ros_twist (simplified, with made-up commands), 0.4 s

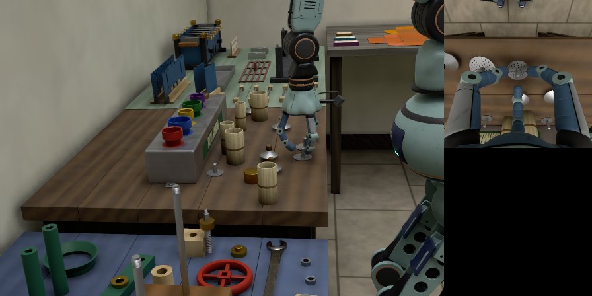R 306 62 833, 0 0 -100, 50 87 0, 37, tips 0 -27 145, 23 13 145, -23 13 146. Base. Camera 252 1434 1352, 17 -92 -35, -98 -16 -6

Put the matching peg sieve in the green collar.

twist: {linear: {x: 0.000, y: 0.000, z: -0.009}, angular: {x: 0.00, y: 0.00, z: 0.00}}
gripper: {position: 0.022}
thumb: {thumb_x: 0.000, thumb_y: -0.009, thumb_z: 0.005}
index: {index_x: 0.007, index_y: 0.004, index_z: 0.007}
middle: {middle_x: -0.008, middle_y: 0.006, middle_z: 0.007}
cmd_vel: {linear: {x: 0.000, y: 0.000}, angular: {z: 0.000}}
